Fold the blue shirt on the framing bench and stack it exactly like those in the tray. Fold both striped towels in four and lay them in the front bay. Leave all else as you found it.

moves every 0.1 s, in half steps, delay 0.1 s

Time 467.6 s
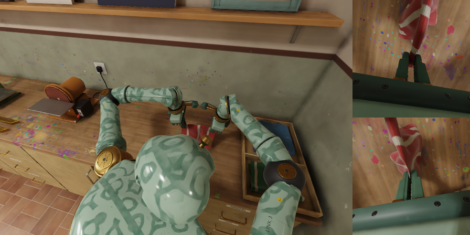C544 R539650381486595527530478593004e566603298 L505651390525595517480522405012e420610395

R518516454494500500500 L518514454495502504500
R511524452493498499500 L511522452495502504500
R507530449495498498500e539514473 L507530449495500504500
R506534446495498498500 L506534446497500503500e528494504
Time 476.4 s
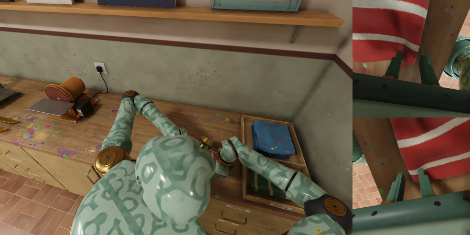C544 R539679340483598506526498597027e590614279 L505680349517598497475502403027e443615399

R500460494 L501462493
R500474496 L502476495
hold
L500498500
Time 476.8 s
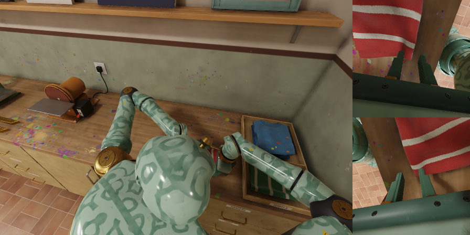C544 R540672339483598506526498597030e590610277 L505672348517598497475502403030e443610398

hold
R500498500500502500500 L498498501500500500503
R504498505497514499500 L495494513
R506496510496526500503 L489490526501500497500
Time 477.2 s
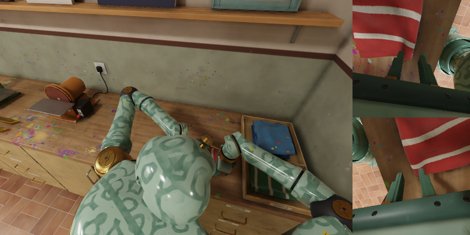C544 R540671339483598506527499596030e590610277 L505672348517598497475501403033e443610398

R505496513496530500500 L488488533
R505494511496530500500 L487488531500502496500
R506494510495532498500 L488486533
R509494511495532498503 L486486534503500497503
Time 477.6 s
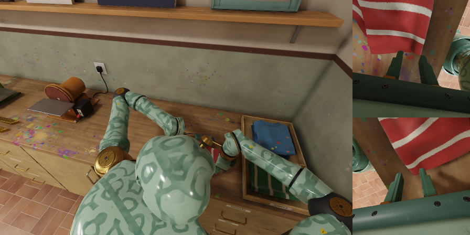C544 R541671342485599506547502588033e589609278 L503670355520598497474502403033e434612398

R509496511496532500500 L488488533503500497500
R506496510496532500500 L489488531
R506494510496532500500 L488488533501500497500
R507494512495530498503 L488486533502500495503
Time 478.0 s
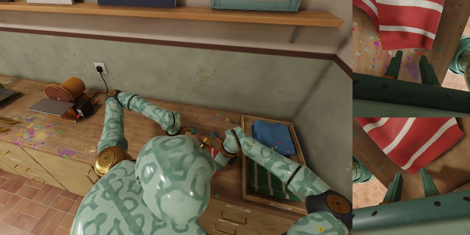C544 R543670344487599506566504575036e588609280 L500667362521598498474504403036e425613397

R507494512495530498500 L487486531
R507496512496532500500 L487488531501502497500
R508496510496532500500 L488488533501502497500
R506496510496532500500 L486488534501500497500
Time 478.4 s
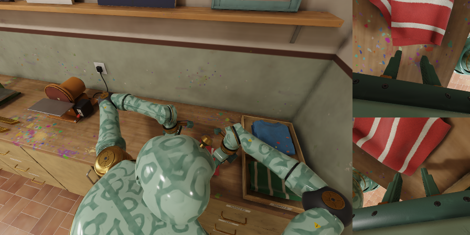C544 R544669347488599505580506560039e586608282 L498665368524597499474505404039e418615395

R505496513495530498500 L478488537501500497500
R503500514496530500500 L472490542501500497500
R502502514497530499500 L467490546501500497500
R502504514497532499500 L466490544
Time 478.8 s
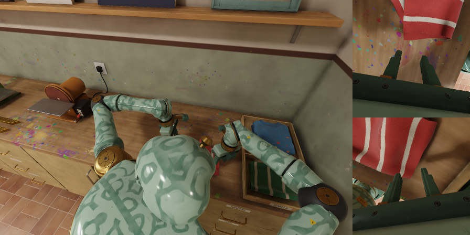C544 R546668349490599504591507540039e585608284 L494663376526597499474506404039e410618392

R503504514496532500500 L466490544502498499500
R503504514496530500503 L468492543504498498500
R502502514497530499500 L467492546
R501502513497530499500 L467490546501500497500
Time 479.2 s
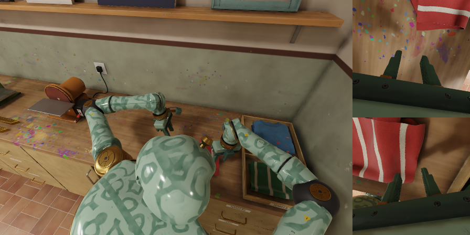C544 R546670353492600503598508516042e583609286 L486661387527596501475508404039e401621387

R502502514497530499500 L467490546
R502502514496530500500 L466490544
R503502514496532500500 L466490544502500499500
R503502514497532497500 L466490544
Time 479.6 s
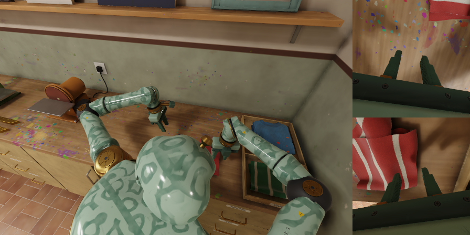C544 R547670356493600502600508494042e580609289 L479659396528596501475508404039e395623383

R502502514497530497500 L468492543501498497500
R501502513497528499500 L470492543
R500502506498518501500 L481494527502500499500
R501500502
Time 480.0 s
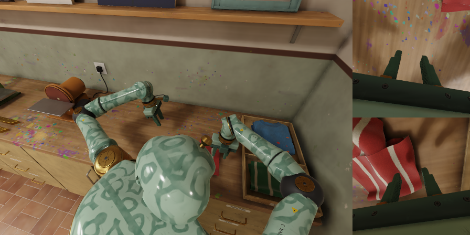C544 R547671359494600501596506473042e578610291 L472658405529596501475509403039e392624381

hold
hold
hold
hold
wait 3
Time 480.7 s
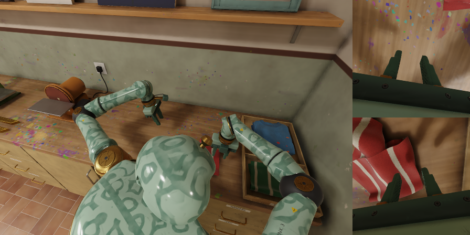C544 R547671359494600501596506472042e577610292 L472658406529596502475509404039e391624380

R496526495500494500500
R492552492500490500500
R492550492500492500500
R496530495
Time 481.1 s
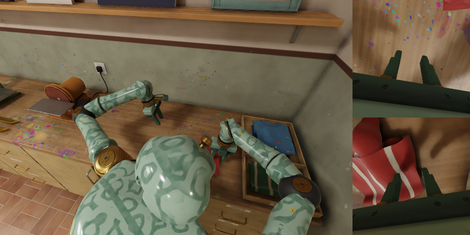C544 R546678358494600501597506476042e578613292 L472658406529596502475509404039e391624380

R499520498
R499518498
R500518500
R500518500
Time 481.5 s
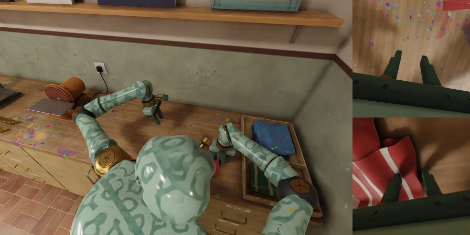C544 R546682358494600501597506476042e578616292 L472658406529596502475509404039e391624380

R500512500
hold
L502500499
hold
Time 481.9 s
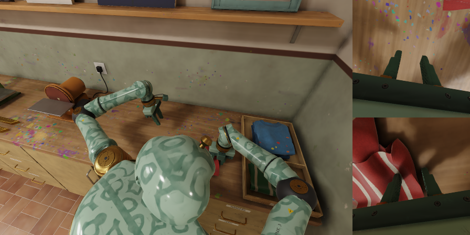C544 R546684358494600502597507477042e578618292 L472658406529596502475509404039e391624380

hold
R497506499499500498494
R496506500499500498488
R494504500
R496504500497500499492
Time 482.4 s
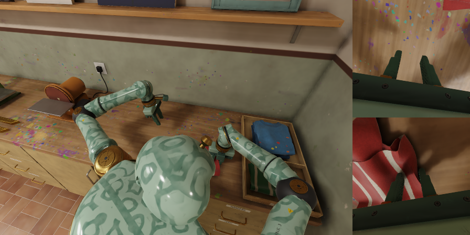C544 R546684358494600502597507477031e578618292 L472658406529596502475509404039e391624380

R494504500
R494506500500500500494
R491506499
R493506499499500498493
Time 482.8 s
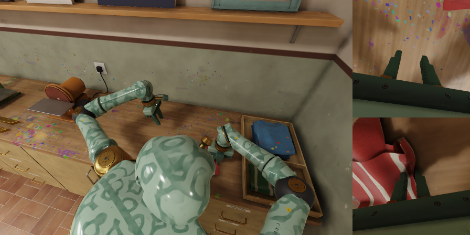C544 R545683358494600501597506477017e577618293 L472658406529596502475509404039e391624381

R492506501
R492506501498500501495
R491506499
R494508500
